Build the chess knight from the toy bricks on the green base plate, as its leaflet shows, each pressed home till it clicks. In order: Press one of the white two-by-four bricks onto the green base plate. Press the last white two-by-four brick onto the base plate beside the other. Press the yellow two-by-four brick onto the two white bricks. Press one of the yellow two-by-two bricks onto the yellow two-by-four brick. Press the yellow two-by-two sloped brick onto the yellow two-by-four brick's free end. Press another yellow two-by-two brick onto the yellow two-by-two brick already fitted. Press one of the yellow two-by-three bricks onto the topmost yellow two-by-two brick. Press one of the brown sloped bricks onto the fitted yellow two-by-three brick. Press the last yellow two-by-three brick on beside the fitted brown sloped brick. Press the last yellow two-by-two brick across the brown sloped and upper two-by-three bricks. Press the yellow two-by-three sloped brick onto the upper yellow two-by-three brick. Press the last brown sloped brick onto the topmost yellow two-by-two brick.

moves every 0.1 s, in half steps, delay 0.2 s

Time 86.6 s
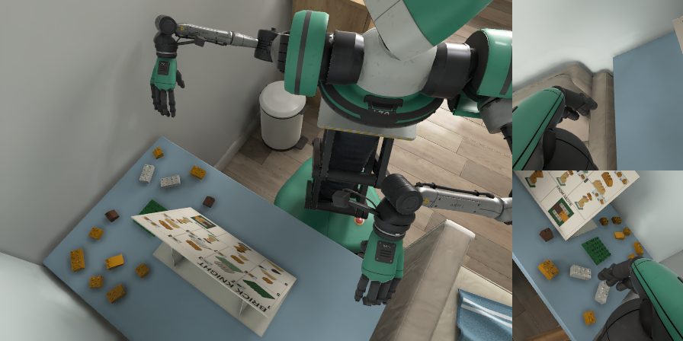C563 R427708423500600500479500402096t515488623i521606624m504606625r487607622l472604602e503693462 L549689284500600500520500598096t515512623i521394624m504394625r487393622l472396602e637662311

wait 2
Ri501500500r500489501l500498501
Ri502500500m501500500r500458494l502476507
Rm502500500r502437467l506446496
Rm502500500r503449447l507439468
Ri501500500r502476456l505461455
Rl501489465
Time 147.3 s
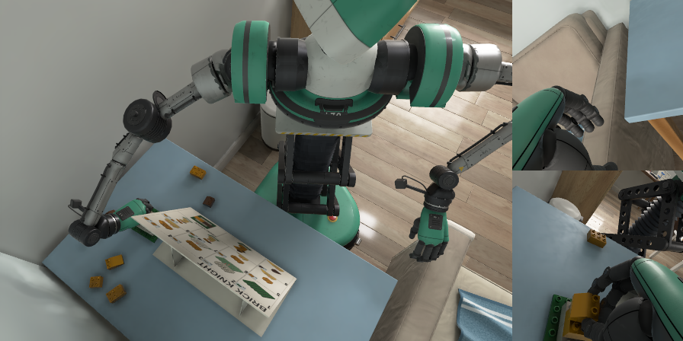C563 R399749341506599515572485568010t517533623i525572627m505544614r490543556l478542551e420677378 L603741310497598483516517597045t515483624i521423625m504422625r488422622l473420609e668652381

R500492500
R499490502
R501492503m500503503
Rt500518493i496478494m500505503
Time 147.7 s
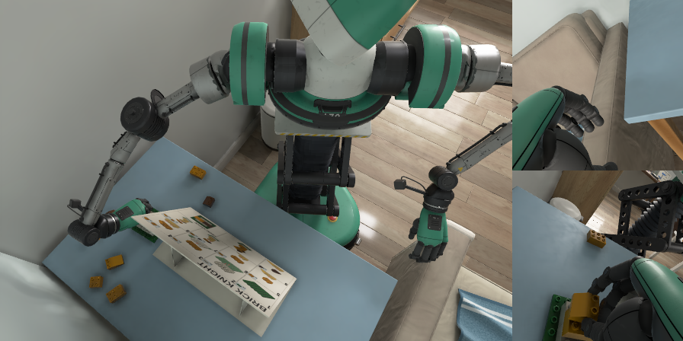C563 R399748341506599515571485569011t518533623i526573627m505545617r490543556l478542551e419675380 L602741310497599483516517597045t515483624i521423625m504422625r488422622l473420609e668652381

Rt499517494i497479495
Rm500503502
Rt500517494m500501501
R499502497
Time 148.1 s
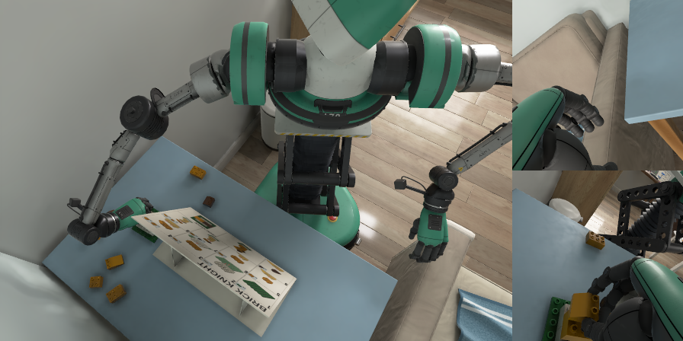C563 R399747341506599515571485568012t517533624i527572627m505547619r490543556l478542551e418675381 L602741310497599483516517597045t515483624i521423625m504422625r488422622l473420609e668652381

R500502487502494507500i495481495m500499499
R504504478504490512500
R502504482503492510500t501519494i496480495m500498499
R501504492
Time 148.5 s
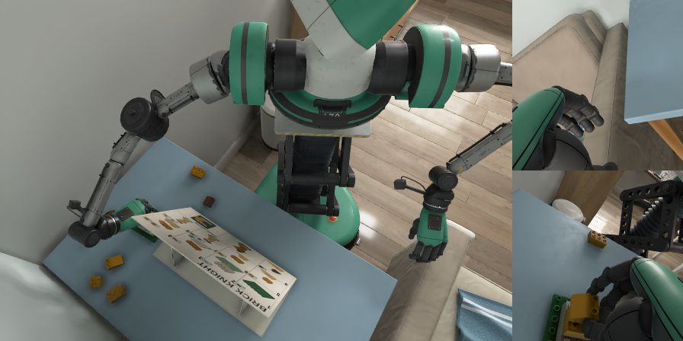C563 R399747339501599517570487571013t517532624i525572627m505547618r490543556l478542551e419676378 L602741310497599483516517597045t515483624i521423625m504422625r488422622l473420609e668652381

Rt501522492i497478495m500497499
Rt502525490i496478494m500496498
Rt502527489i495477493m500495497
Rt502528489i495476493m500494497
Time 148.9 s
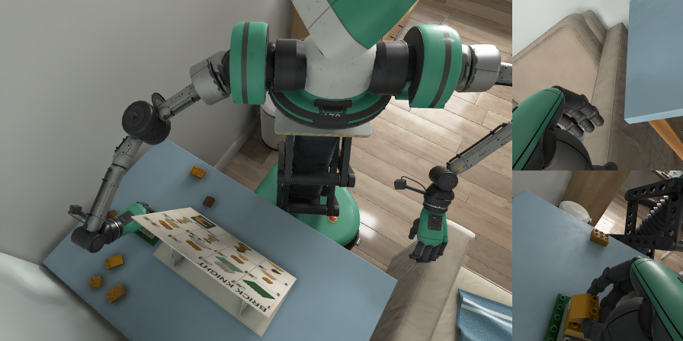C563 R399747338500599517569488572012t517532624i526572627m505546618r490543556l478542551e420676378 L602741310497599483516517597045t515483624i521423625m504422625r488422622l473420609e668652381

R500502500i496475493
hold
R500504500t502525490i497476493m500498499
Rt501519494i496479495m500501501
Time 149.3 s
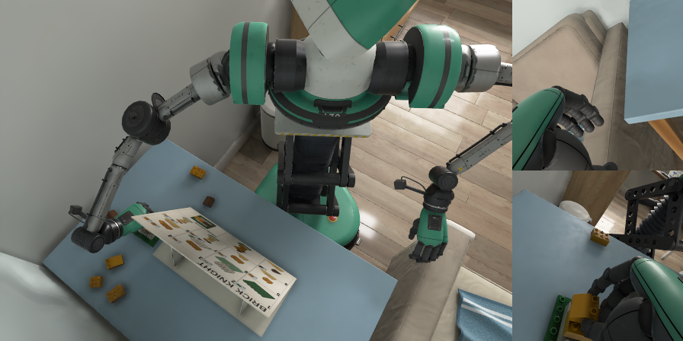C563 R399748338500599517569488572010t517533624i526572627m505543616r490543556l478542551e420676378 L602741310497599483516517597045t515483624i521423625m504422625r488422622l473420609e668652381

R500504500t501520493i495478494
Rt502523491i495476493m500500501
R499506502t502526489i496475493m500499500
Rt502528489i496474493
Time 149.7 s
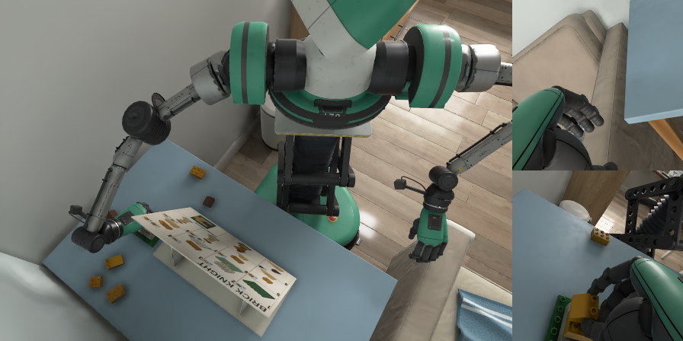C563 R399748338500599517569488572010t517532624i525572627m505542615r490543556l478542551e420676378 L602741310497599483516517597045t515483624i521423625m504422625r488422622l473420609e668652381

R500506500m500499500
R501502498i495474492
hold
R499502497
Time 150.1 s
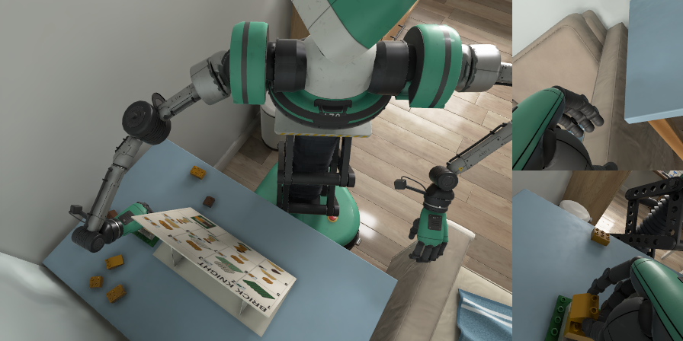C563 R399748338500599517569488572009t517533624i525573628m505542615r490543556l478542551e420676378 L602741310497599483516517597045t515483624i521423625m504422625r488422622l473420609e668652381

R499500497
R502500501
R501502503t502523491i497475493m500501501
R501504503t502518493i497477494m500503502
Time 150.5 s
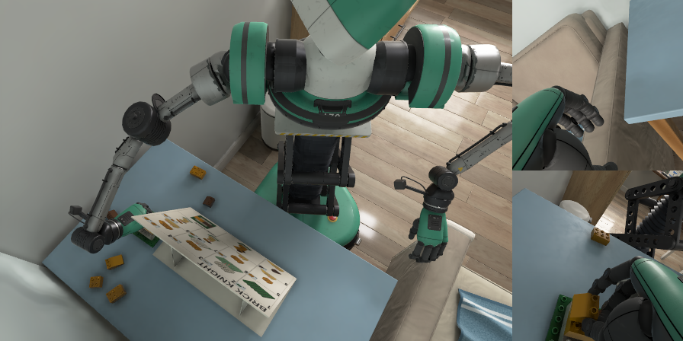C563 R399748338500599517569488572009t517533624i524573628m505541615r490543556l478542551e420677377 L602741310497599483516517597045t515483624i521423625m504422625r488422622l473420609e668652381

Rt502520493
R499506502t502523491i496476493m500501501
R499506502t503526489i496474492
Rt503527488m500500501
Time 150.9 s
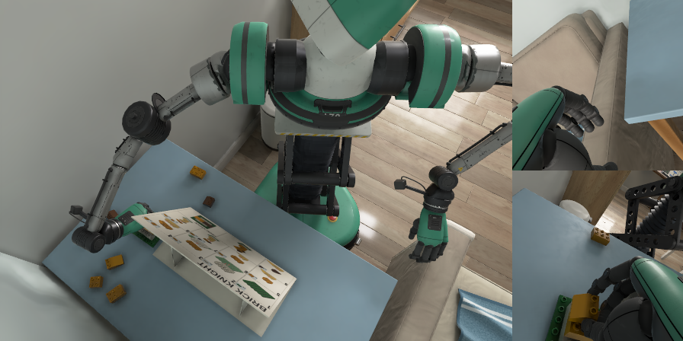C563 R399748338500599517569488572009t517533624i525572627m505541614r490543556l478542551e420677378 L602741310497599483516517597045t515483624i521423625m504422625r488422622l473420609e668652381

R499508502
R499510502500502500500t503527489
R499512502
R499512502500500500500
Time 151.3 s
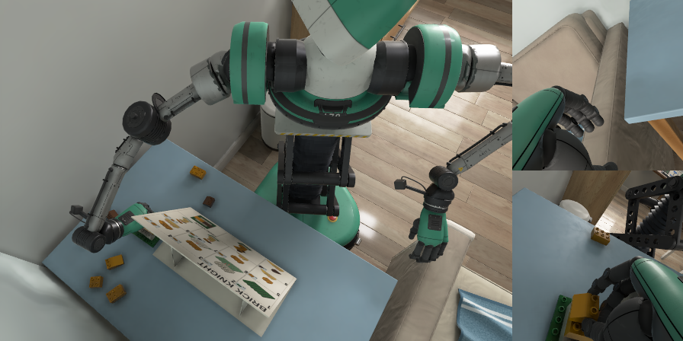C563 R399749338500599517569488571009t517533624i525572627m505541613r490543556l478542551e420677378 L602741310497599483516517597045t515483624i521423625m504422625r488422622l473420609e668652381

Ri496473492m500502503
R499514504498498499500
hold
R497514501499500502500
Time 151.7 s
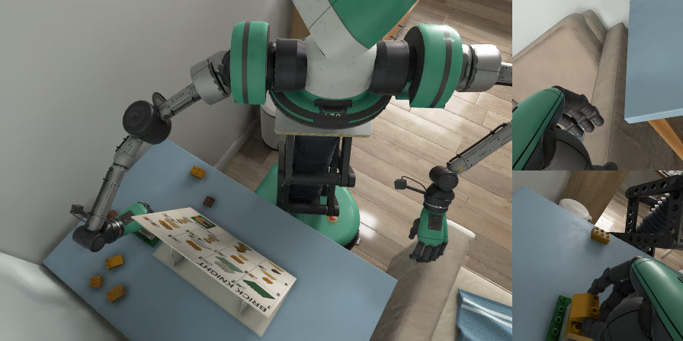C563 R400749339500599516569489572008t517533624i526572627m505540613r490543556l478542551e420676378 L602741310497599483516517597045t515483624i521423625m504422625r488422622l473420609e668652381

R497516501499500502500m500504505
hold
R499512504t502527488i495474492m501508508
R497510501
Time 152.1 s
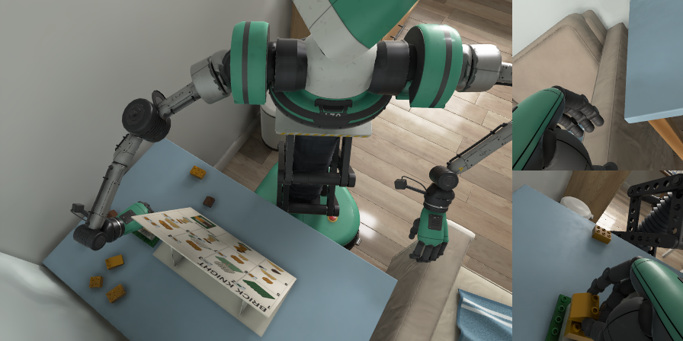C563 R400749339499599514569490572008t517533624i526572627m505539613r490543556l478542551e419676379 L602741310497598483516517597045t515483624i521423625m504422625r488422622l473420609e668652381

R497510501
R499508502
Rt501525489i496472491m501506505
R501506503
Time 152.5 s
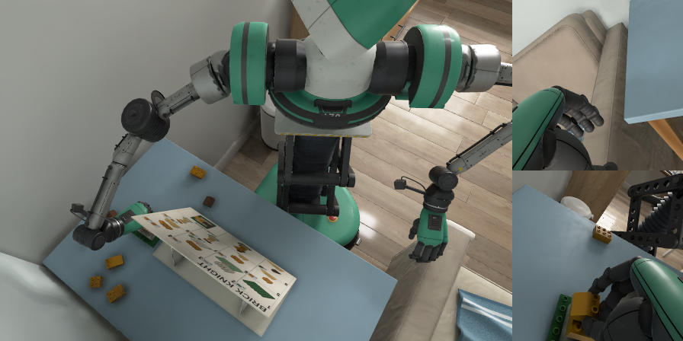C563 R399749339499599514569490572008t517534623i525574627m505540614r490543556l478542551e419676379 L602741310497599483516517597045t515483624i521423625m504422625r488422622l473420609e668652381

hold
hold
R500506500
R500504500
R502504501t500525490i496472492m500505504
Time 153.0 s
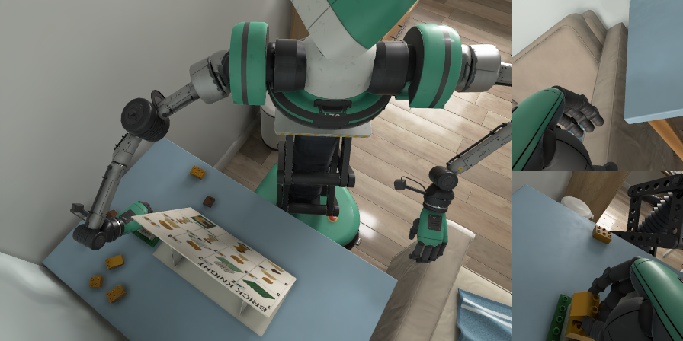C563 R399749339499599515569490572008t517534623i525573627m505540614r490543556l478542551e419676380 L602741310497599483516517597045t515483624i521423625m504422625r488422622l473420609e668652381

R500502500
R497500501
hold
R500500500m500504503
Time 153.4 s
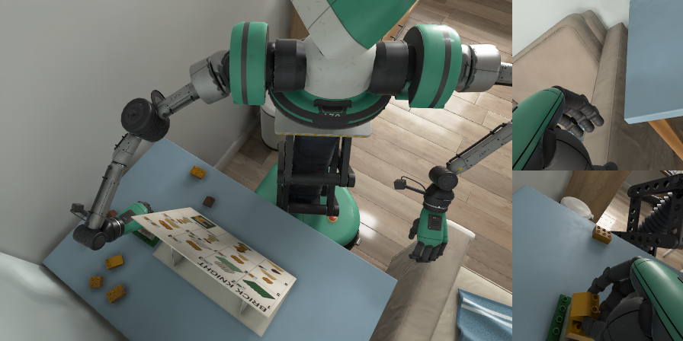C563 R399749339499599515569490572008t517534623i526574627m505540615r490543556l478542551e419676380 L602741310497599483516517597045t515483624i521423625m504422625r488422622l473420609e668652381

R502500501t500521492i496474493m500505504
R501502503t500516494i496476494m500507505
R501504503
Rt500518494m500505504
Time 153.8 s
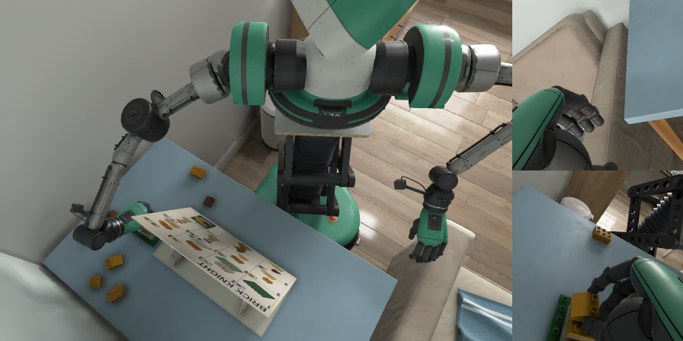C563 R399749339499599515569490572008t517534624i527573627m505540615r490543556l478542551e419676380 L602741310497599483516517597045t515483624i521423625m504422625r488422622l473420609e668652381

R499504502t501521492i494475493m500504503
R499506502t501524490i494473492m500503502
Rt502525489m500502502
hold
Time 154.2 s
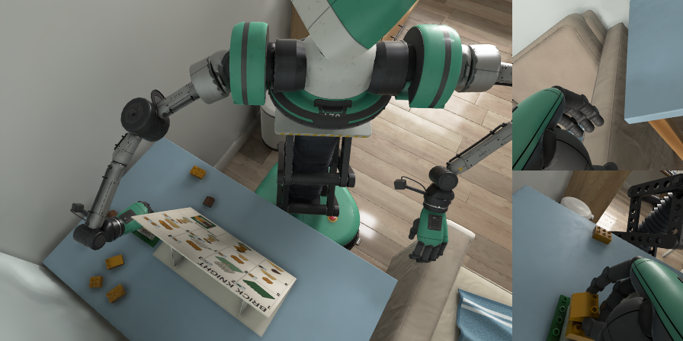C563 R399749339499599515569490572008t517534624i527573627m505540614r490543556l478542551e419676380 L602741310497599483516517597045t515483624i521423625m504422625r488422622l473420609e668652381

R502502501t501525490
hold
R500504500
R500506500
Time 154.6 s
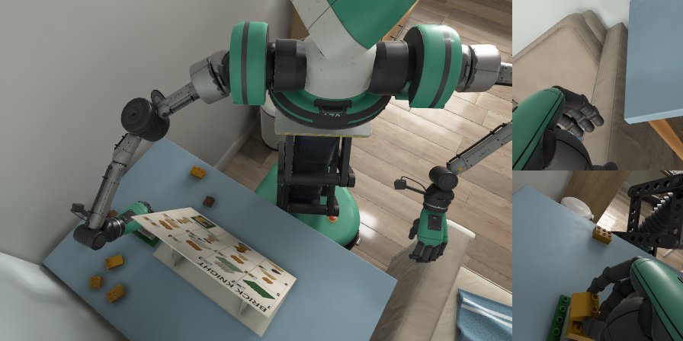C563 R400749339499599515569490572008t517534624i527573627m505540614r490543556l478542551e419676380 L602741310497599483516517597045t515483624i521423625m504422625r488422622l473420609e668652381

hold
R499508502
R501506498t502524490i495472492m500501501
hold
hold
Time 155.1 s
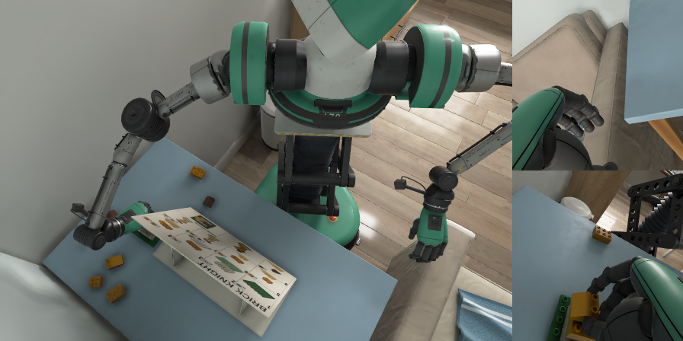C563 R400749339499599515569490572007t517534624i527573627m505540614r490543556l478542551e419676380 L602741310497599483516517597045t515483624i521423625m504422625r488422622l473420609e668652381

R500506500
hold
hold
hold
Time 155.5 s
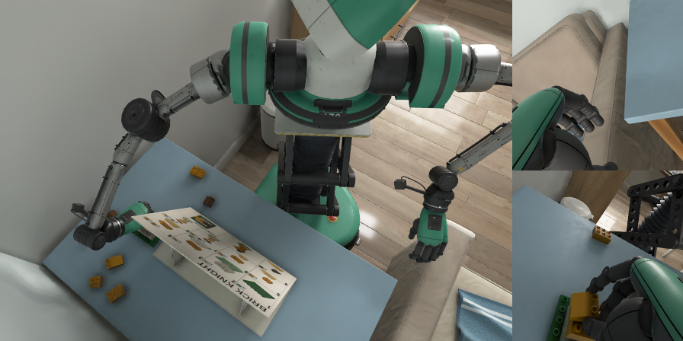C563 R400749339499599515569490572007t517534624i528573627m505540614r490543556l478542551e419676380 L602741310497599483516517597045t515483624i521423625m504422625r488422622l473420609e668652381

R499504497
R498502495
R498504495t503524490i493472492m500500501
R497502497
R496500499
R497502501
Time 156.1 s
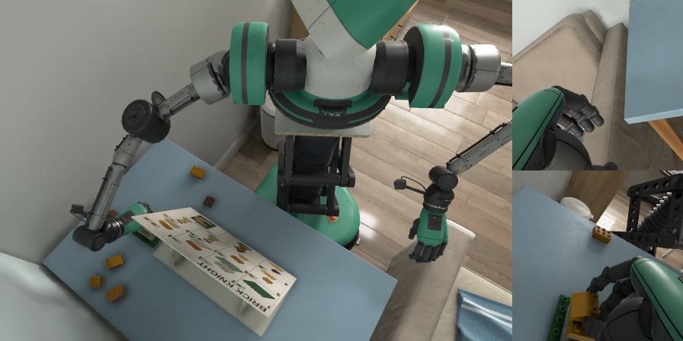C563 R399749338499599515569490572007t517534624i526573627m505540614r490543556l478542551e420676379 L602741310497599483516517597045t515483624i521423625m504422625r488422622l473420609e668652381

R499500504m500500499
hold
R499502504
R499504504t502516494i496476494m500503502
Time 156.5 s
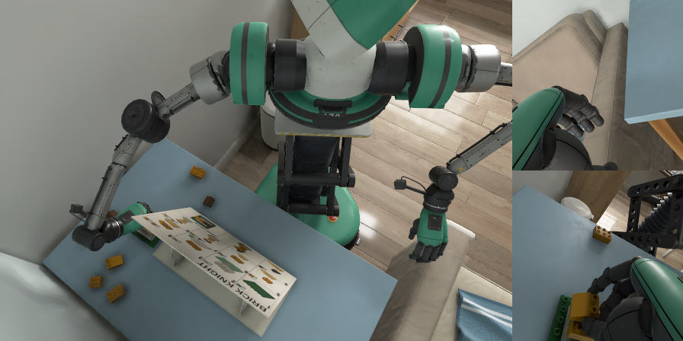C563 R399749338499599515569490572007t517534624i526573627m505539613r490543556l478542551e419676379 L602741310497599483516517597045t515483624i521423625m504422625r488422622l473420609e668652381

Rt502517494
R500504500t502521492i496474493m500502501
R501506498t502524491i495473493m500500501
R500502500t503525490i495472492
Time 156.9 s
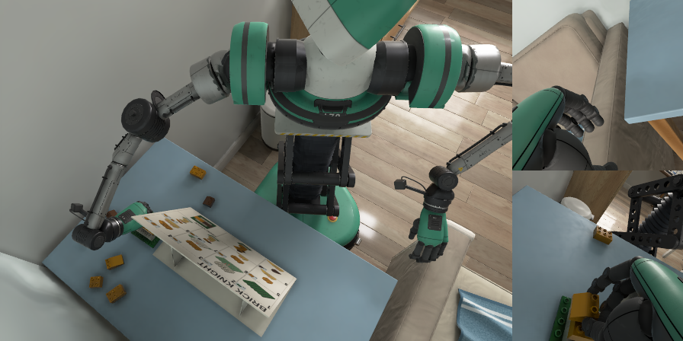C563 R399749339499599515569490572008t517534624i526573627m505540613r490543556l478542551e419676379 L602741310497599483516517597045t515483624i521423625m504422625r488422622l473420609e668652381

R499500502m500499500
R499504502
hold
R500506500
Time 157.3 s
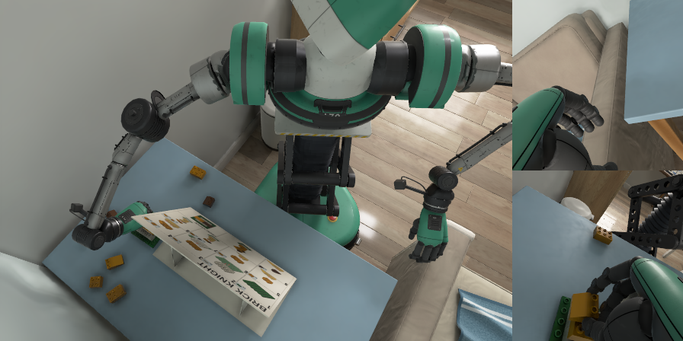C563 R399749339499599515569490572007t517534624i527573628m505539613r490543556l478542551e419676380 L602741310497599483516517597045t515483624i521423625m504422625r488422622l473420609e668652381

hold
R499508502
R499506502
R501504503
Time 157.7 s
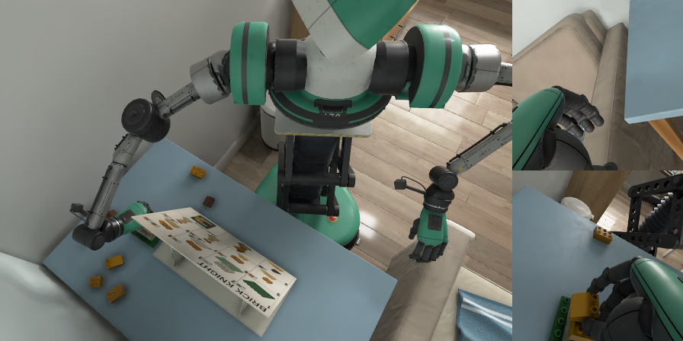C563 R399749339499599515569490572007t517534624i527573628m505539613r490543556l478542551e419676379 L602741310497599483516517597045t515483624i521423625m504422625r488422622l473420609e668652381

R502504501
hold
R502506501
R499508502
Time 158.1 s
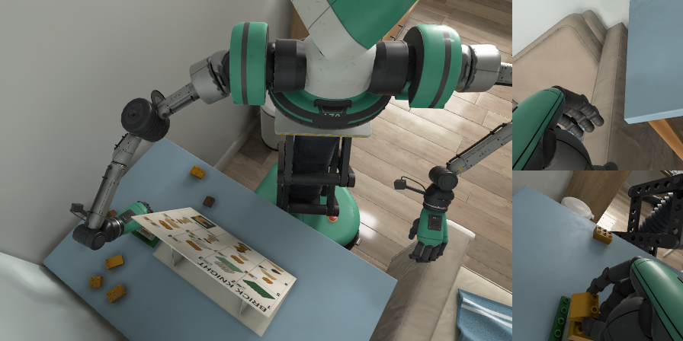C563 R399749339499599515569490572007t517534624i527573628m505539613r490543556l478542551e419676380 L602741310497599483516517597045t515483624i521423625m504422625r488422622l473420609e668652381

hold
R503506503
R504504501
R500504500
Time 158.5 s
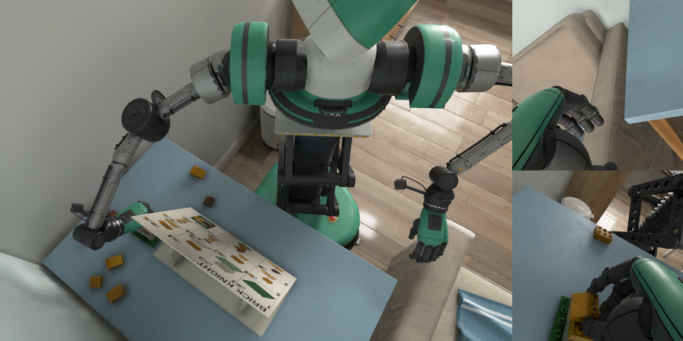C563 R399749339499599515569490572007t517534624i527573628m505539613r490543556l478542551e419676380 L602741310497599483516517597045t515483624i521423625m504422625r488422622l473420609e668652381

R500506500
hold
R500508500m500499499
hold
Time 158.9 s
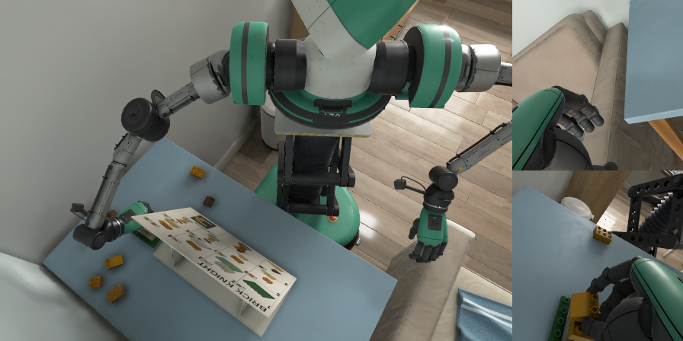C563 R399749339499599515569490572007t517534624i527573628m505539613r490543556l478542551e419676380 L602741310497599483516517597045t515483624i521423625m504422625r488422622l473420609e668652381

R504504501
R503504499
R499506497
hold
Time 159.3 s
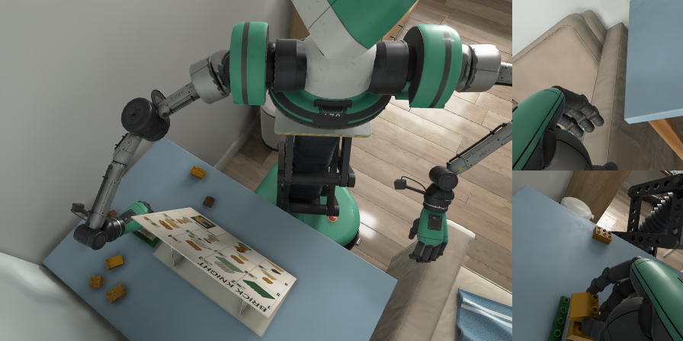C563 R400749339499599515569490572007t517534624i527573628m505538612r490543556l478542551e419676380 L602741310497599483516517597045t515483624i521423625m504422625r488422622l473420609e668652381

R500508500
hold
R500506500
R501504496
hold
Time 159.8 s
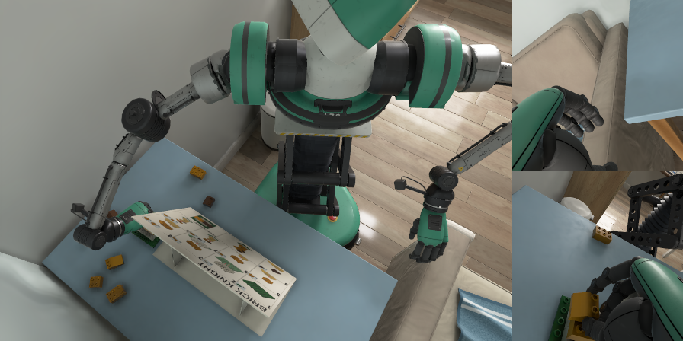C563 R400749339499599515569490572007t517534624i527573628m505538612r490543556l478542551e419676380 L602741310497599483516517597045t515483624i521423625m504422625r488422622l473420609e668652381

R501506498
R499506502t504525490i494471491m500501501
R499508502
hold
R501506498
R499504496
